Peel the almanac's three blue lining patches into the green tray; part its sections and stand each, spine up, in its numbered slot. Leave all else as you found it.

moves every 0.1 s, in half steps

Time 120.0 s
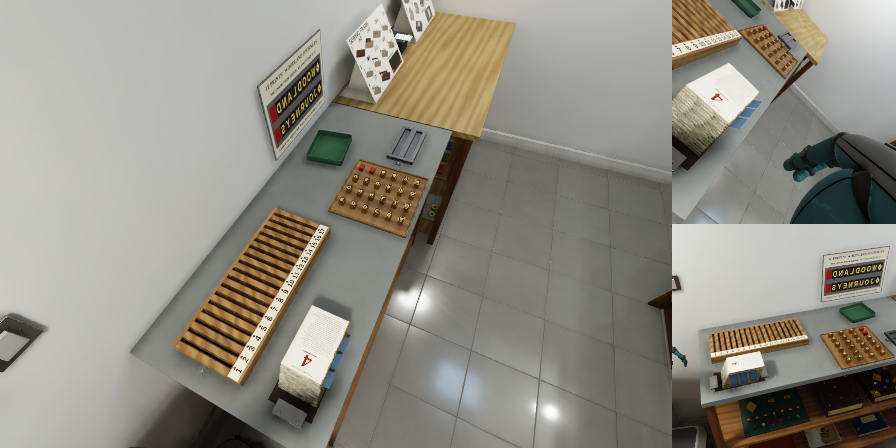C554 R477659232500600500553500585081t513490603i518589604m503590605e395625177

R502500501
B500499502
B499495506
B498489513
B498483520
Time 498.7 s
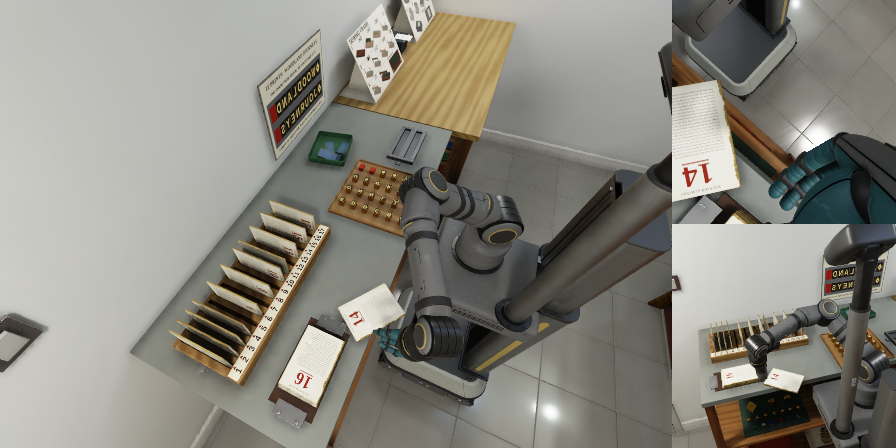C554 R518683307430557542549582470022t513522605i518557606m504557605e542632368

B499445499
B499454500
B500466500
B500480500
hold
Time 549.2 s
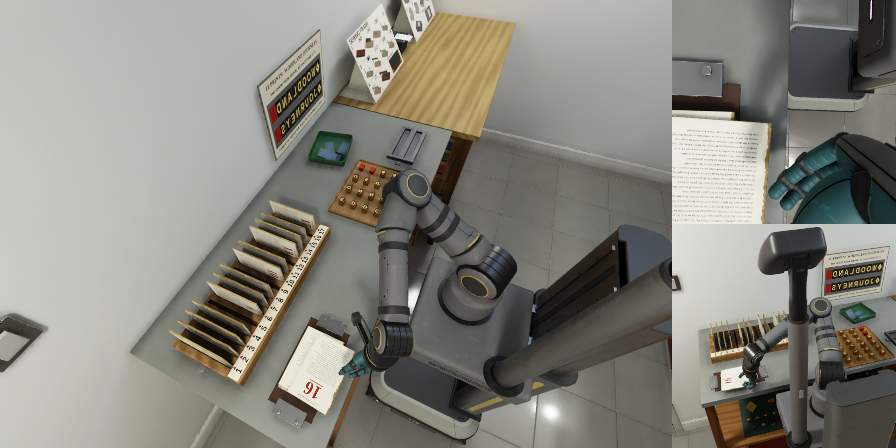C554 R498704291423559474556581519022t512522604i517556606m504557605e533634370

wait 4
R498498501
hold
hold
hold
R509522491502512499500
R517544481503524496500
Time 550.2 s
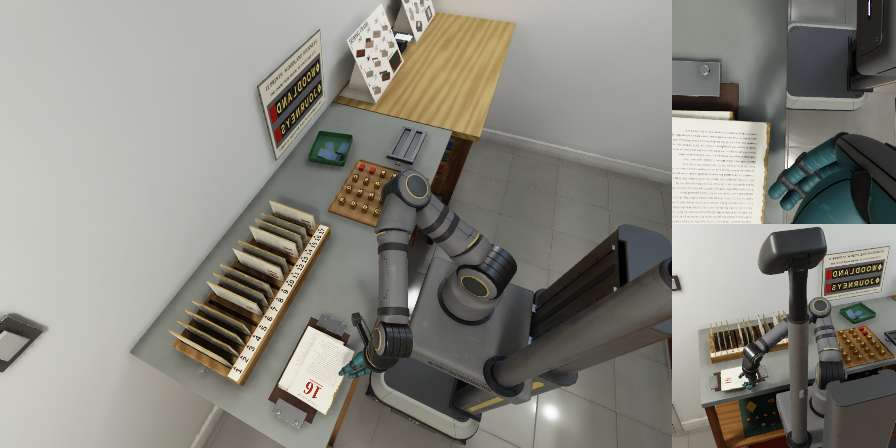C554 R498705290423559476556581518022t512522604i517556606m504557605e532634369

R519558480503524496500
R510558489
R498544501
R489530510
R478514515
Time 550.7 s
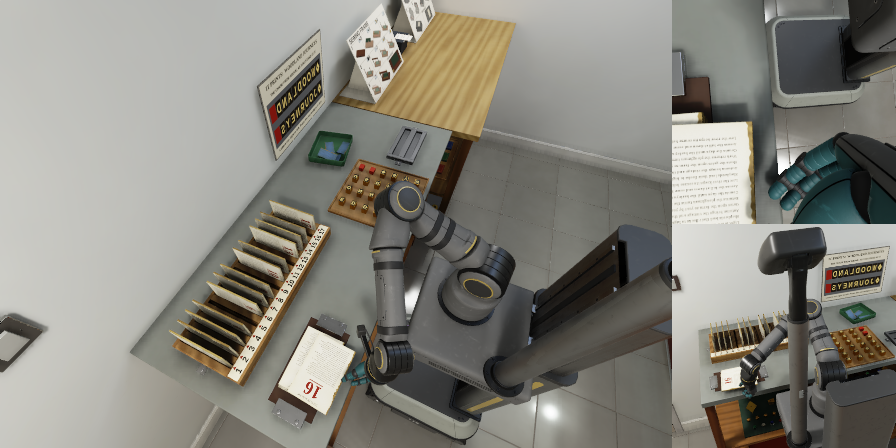C554 R499715289422560483559580513022t512522604i517556606m504557605e528635362

R469506519e500514518
R466502521
R467500520t500503500i500495500m500497500
R474500515t500505500i500493499m500496500
R484498508t500505500i500493499m500496500
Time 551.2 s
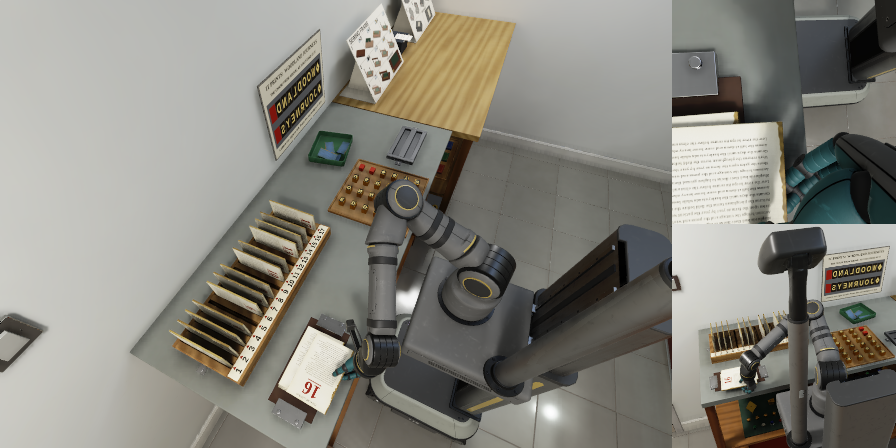C554 R493715292422561483559580513015t513525605i517552606m503553605e528637365

R493496503t500505500i500499499m500496500
Rt500505500m500496500
Rt500505500m500496500
R501498502t500505500m500496500
Rt500505500i500501500
Rt500503499i500499500m500499499
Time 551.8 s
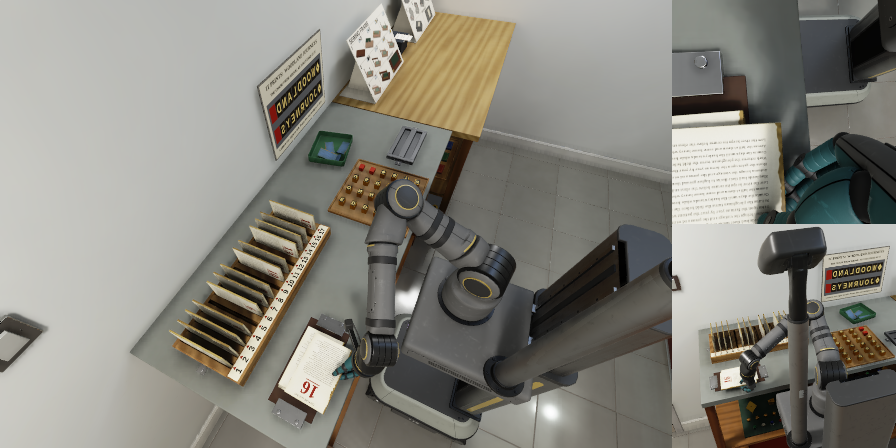C554 R492715292422560483559580513007t513531605i517552605m503549606e528637365

Rt501508497i500496499m500497498
R501496502497502499500t501512495i500493498m500495497
R501476502492510497500t501512495i500493498
R499452503484522494500i500493498m500494498
R494426507473540491500
R491410513463556487500
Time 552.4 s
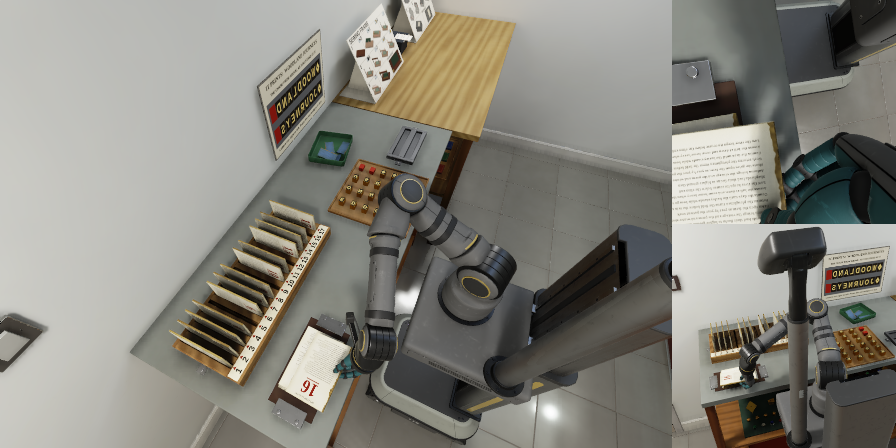C554 R492707292422562488562578498001t513534603i518549604m503548605e530636368

R489406523457566483500
R489410534454570482500e548508564
R493420550452570483500e556516571
R496430566452570483500e568522578
R504440587452572483500e588528587
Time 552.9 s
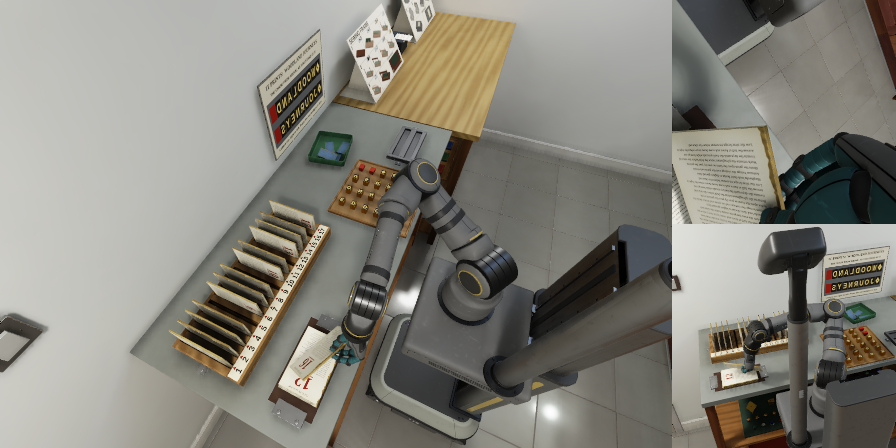C554 R491691301428570503557561445001t513534603i518549604m503547605e541637380

R511446603454570482500e605536590
R519454619457568483500e622546588
R525460632459564484500e635554580
R528466639463560487500e642562566
R530470643465556488500
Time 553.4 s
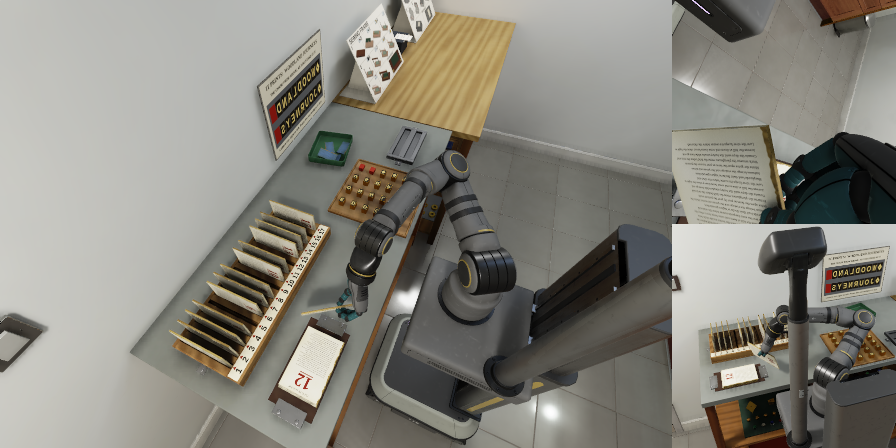C554 R495683326440579511528534410001t513534603i518549604m503547605e564646397

R530474643467550487500
R530478643470548488500
R527480645470544488500
R523482646472544489500
R515484648473542491500e576544493
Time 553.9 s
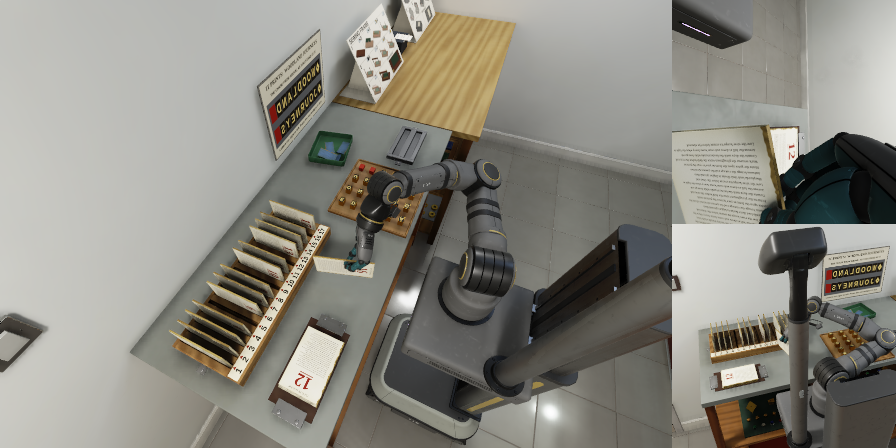C554 R501679355451586511499512401001t513534603i518549604m503547605e589659401

R503486647475540490500e550536494
R478488641478536491500
R453490633480530492500
R420494616486522493500t499509497m501495498
R395498596491516495500
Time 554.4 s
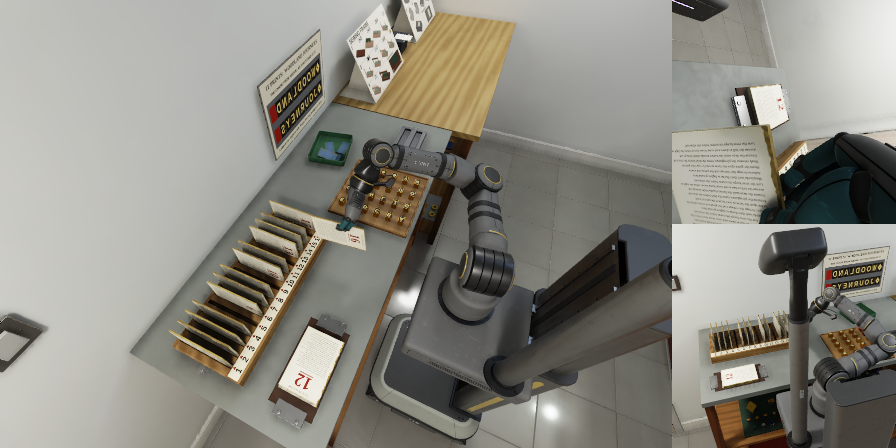C554 R495677381458590508478498402001t513534604i518548604m503546605e592663401

R376504579496510497500
R366506568
R364508563e364488489
R364508558501502502500
R377508549
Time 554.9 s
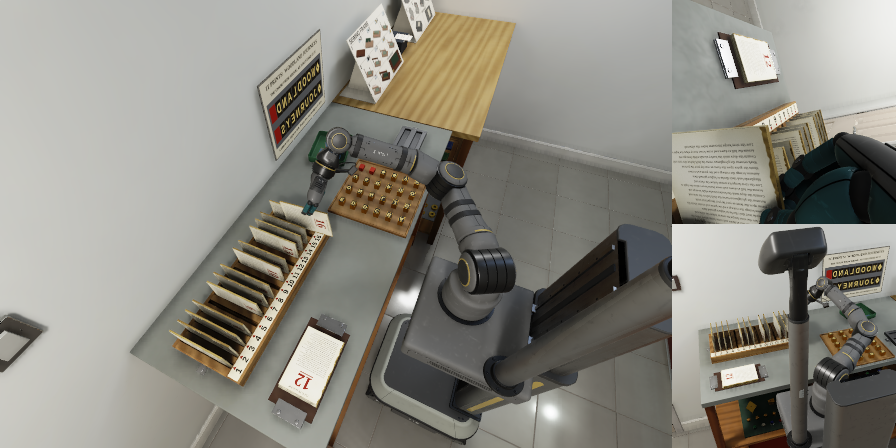C554 R469678395459591507475496403001t513534604i518548604m504546605e567659401

R395508541
R422504531
R444502522
R468500511
hold
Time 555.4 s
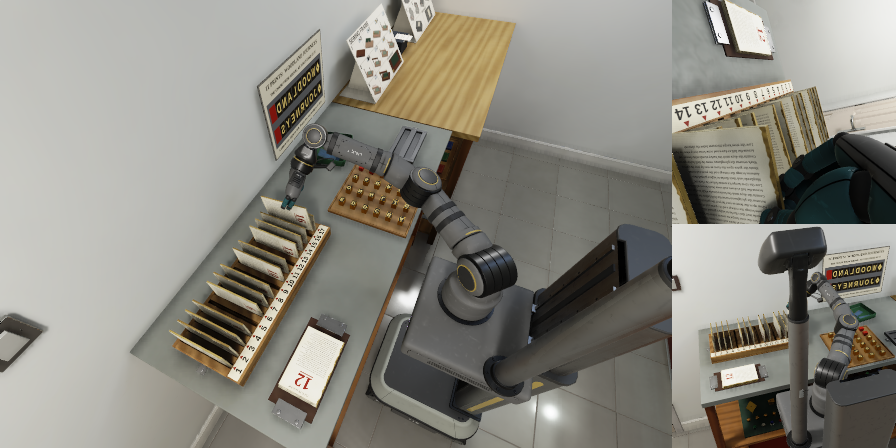C554 R456680401459591507474496403001t513534604i518548604m504546605e549657394

hold
R497498499
hold
hold
hold
hold
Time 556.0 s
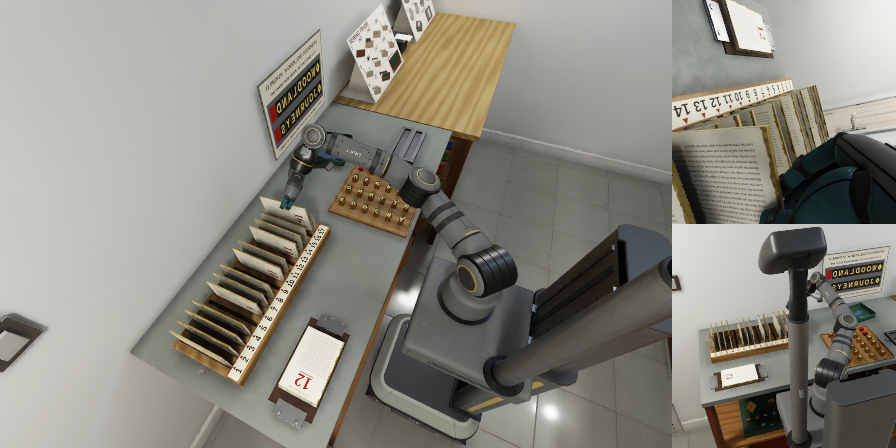C554 R455680401459591508474497403001t513534604i518548604m504546605e548657394

hold
R502498499
hold
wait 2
R499502503498500496500
R499504507495502494500
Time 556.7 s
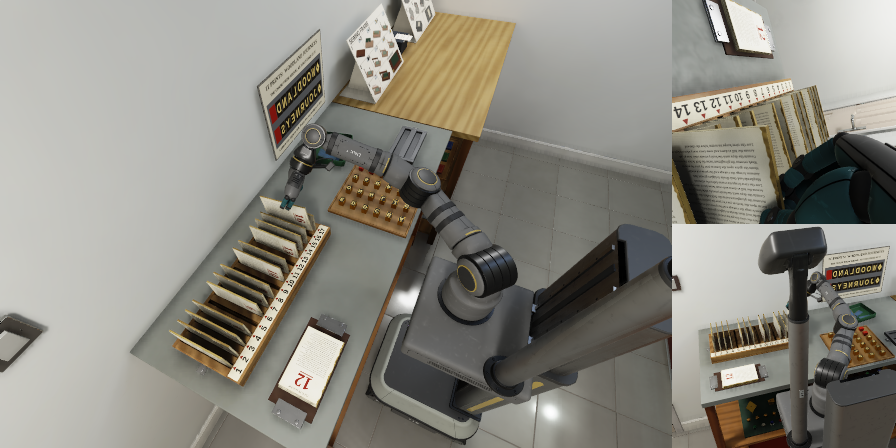C554 R456680401459591507474496403001t513534604i518548604m504546605e548657394

R497510508
R496514506
R494524505499500498500
R491530504
R489532505502500504500
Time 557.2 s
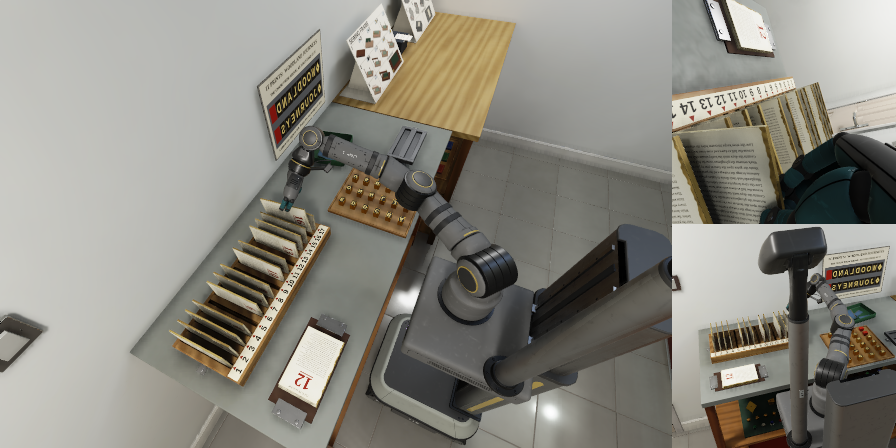C554 R454684402461592506474495404001t513534604i518548604m504546605e545658392

R491530504504500509500
R500530500506500513500
R510532498507500514500
R519540493508500516500
R523542492508500516500
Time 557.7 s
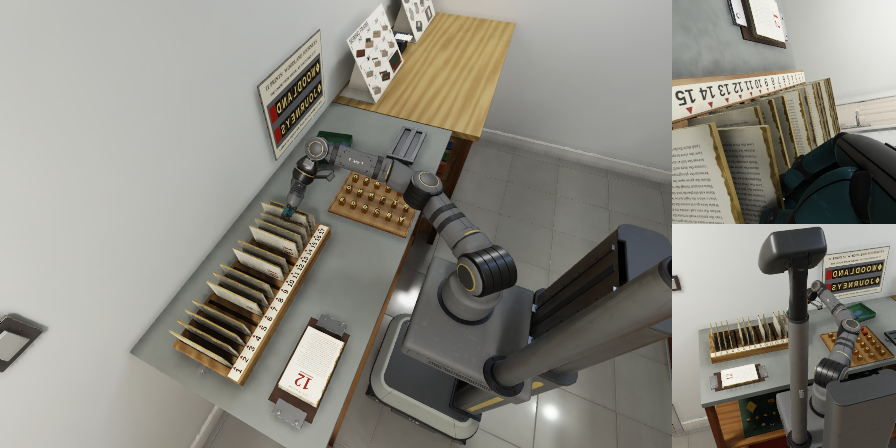C554 R455691402454588510474497404001t513534604i518548604m504546605e551663396

R518532491506500513500
hold
hold
hold
hold
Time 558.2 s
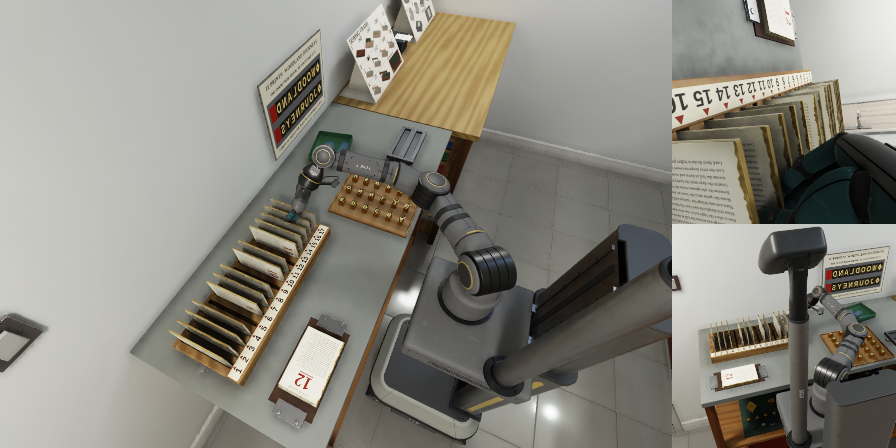C554 R457694401450586512474498403001t513534604i518548604m504546605e558666399

hold
hold
hold
hold
hold
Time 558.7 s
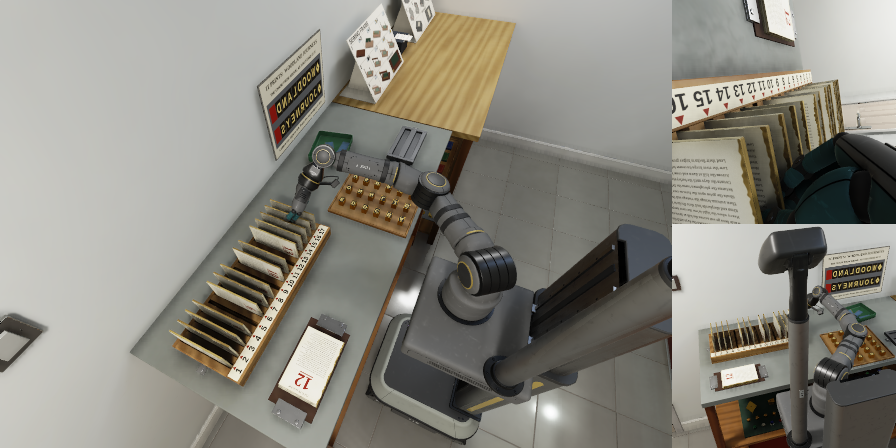C554 R457694401450586512474498403001t513534604i518548604m504546605e558666399

hold
R502500499t500505498i500497499m500497498
R502498499t500501500i500499500m500499500
R504498498t500499500i500501500m500501500
R504494498t500499500i500502500m500502500
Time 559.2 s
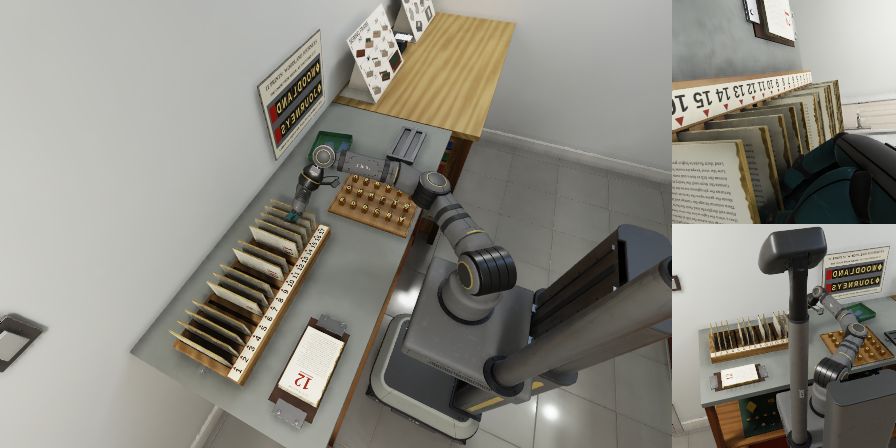C554 R457694401450586512474498403003t513532604i518549604m504547605e558666399

R507486497t500498500i500503500m500503500
R512474492501498502500t500501500i500499500m500499500
R527460472508486503500t500495500i500505500m500505500
R540452445517472503500t500492500i500507500m500507500
R552454413527456505500t500491500i500506501m500508500e533480509
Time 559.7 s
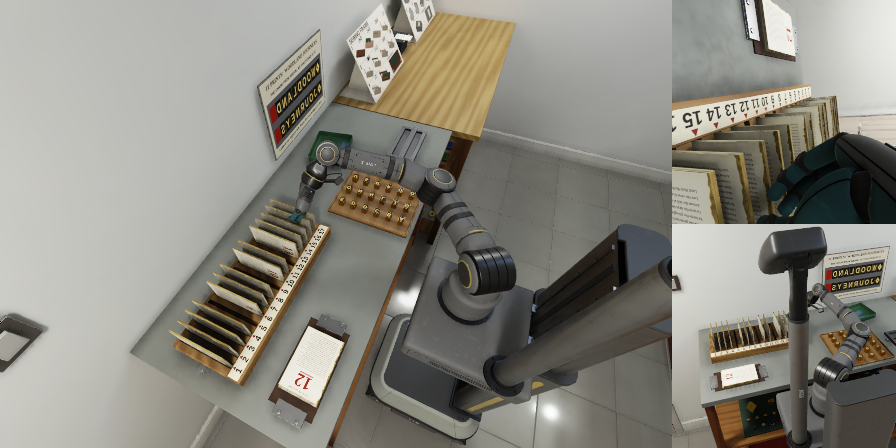C554 R461687396448584512482503402015t513527604i518555604m504553605e561664400

R558464388534446506500e532482507
R557478373537438509500
R556488365540436510500
R555496363540434510500t500499500
R552502362539434508500
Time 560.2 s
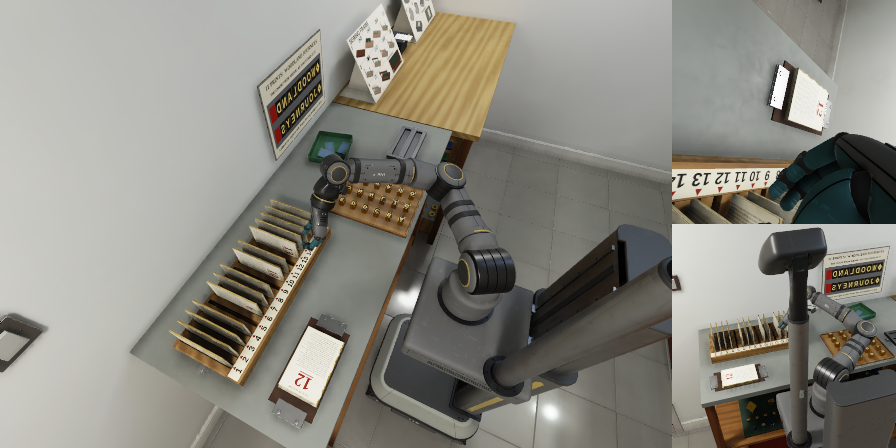C554 R472683370438578510522529407021t513523604i518557605m504557605e567660401

R552508362539432508500
R552514362541432507500e473476491
R553520364542432509500e465478488
R553524364542432509500
R553532369542430509500
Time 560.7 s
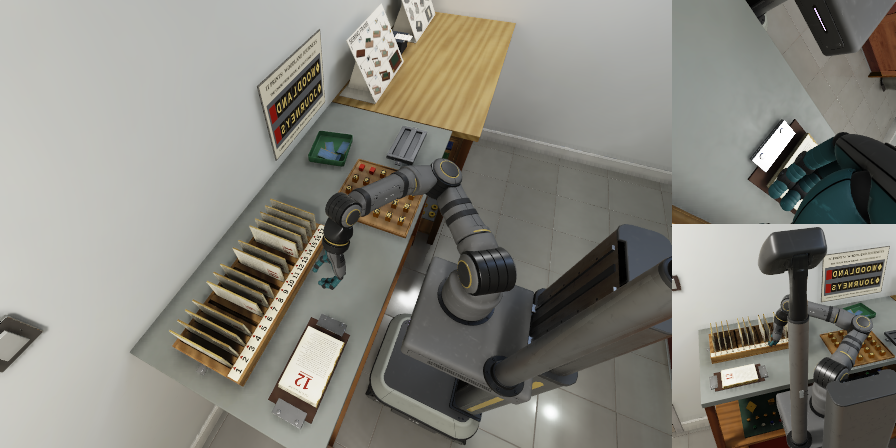C554 R482687343431572501556555438022t513522604i518557605m504557605e562655399

R554538372542430509500
R557550378542430509500
R558562384542430509500e427472459
R556578398542432509500
R552592413539436508500
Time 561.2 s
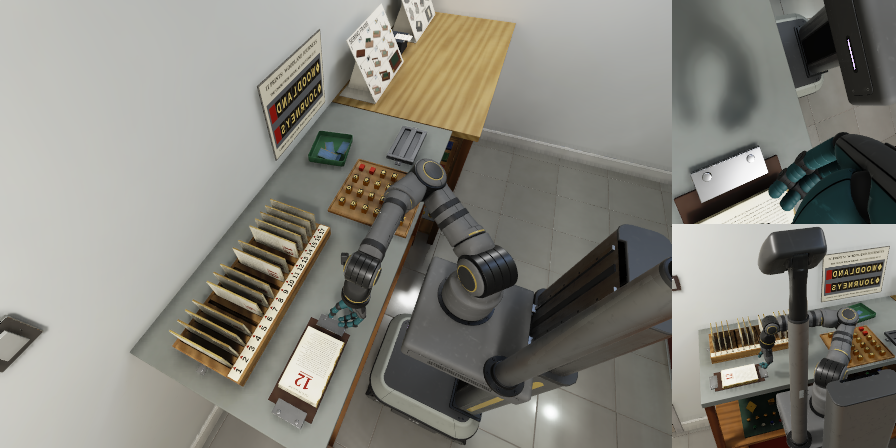C554 R493698318429569488570570489022t513522604i518557605m504557605e549649392

R539590437531448505500
R522580458521464503500
R508560479512480501500
R500542491505490502500
R496524497
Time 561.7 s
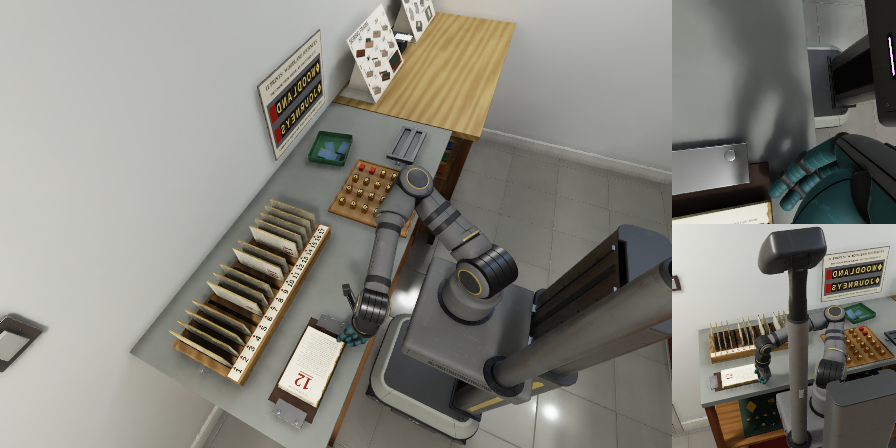C554 R496712311430570482568572513022t513522604i518557605m504557605e540647385

hold
hold
hold
hold
R492500502495500498500
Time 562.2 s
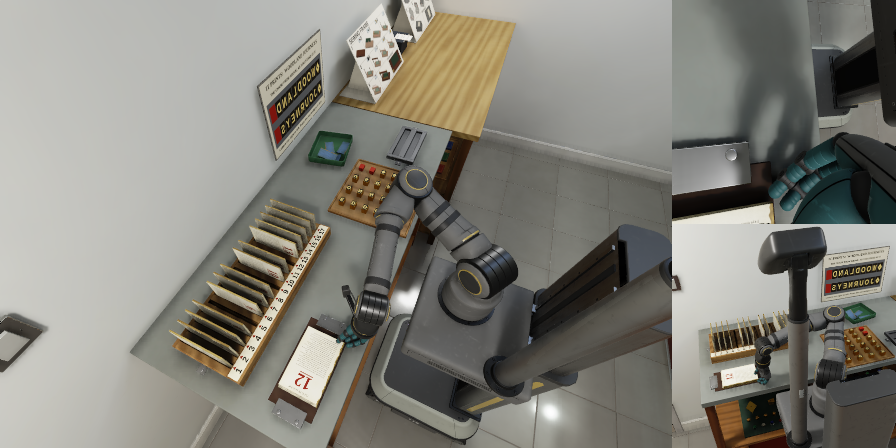C554 R496713311430569482568572513022t513522604i518557605m504557605e539647385

R486500502490500498500
R481502502490500498500
R484502499e496516502
R488502494510500502500e479494479
R489502490527500505500e461478454
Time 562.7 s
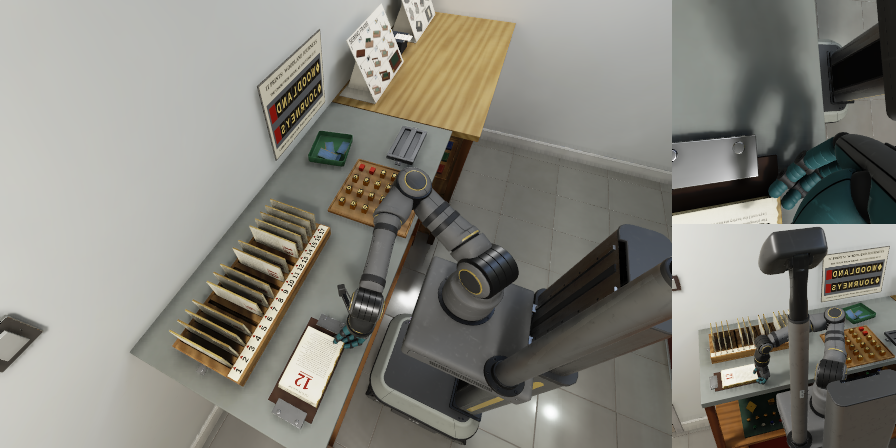C554 R494713310431570480569571512023t513522604i518557605m503558605e539649385

R490500487537500509500m500498500e450462433
R489500485543500511500e447460421
R489500485545500512500m500498501e449462416
R490502485546500513500m500497501e451468410
R491504486546500513500i499497499
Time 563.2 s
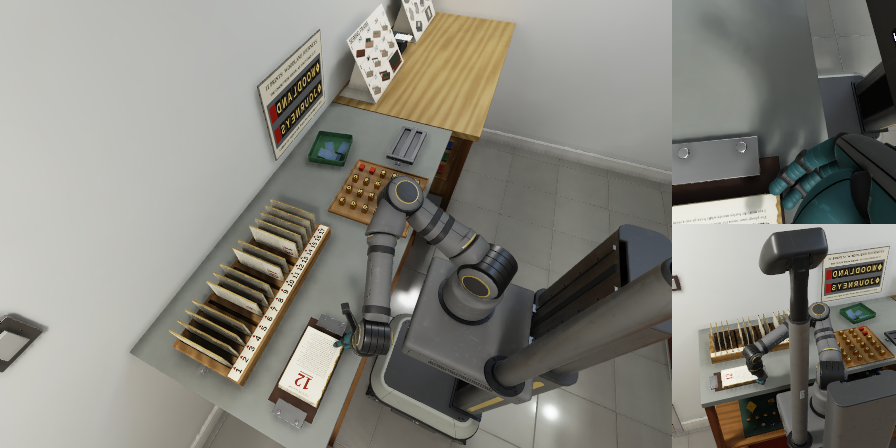C554 R494713309427569501565568533024t513522604i518559606m503558605e530642371

R490504487546500513500i499496499m501497501
R490504487544500514500i499495499m501497501
R490504487542500513500
R488504488537500513500i498494499
R489504490532500511500i498493499m501497501
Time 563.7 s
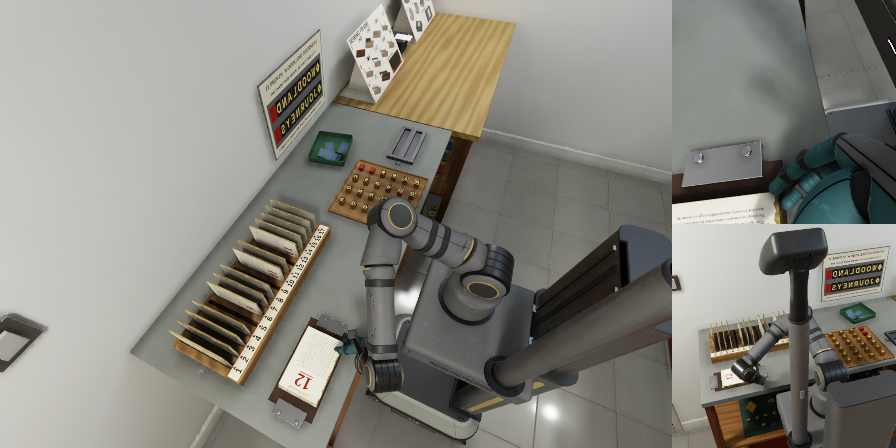C554 R495713307423560520560560552024t513522604i519560606m503558605e523639354

R491502495514500507500
R492498502492500502500i498492498m501496501
R495496509474500497500i498491498
R499494512464500495500m501495500
R506490513467500496500i498491498
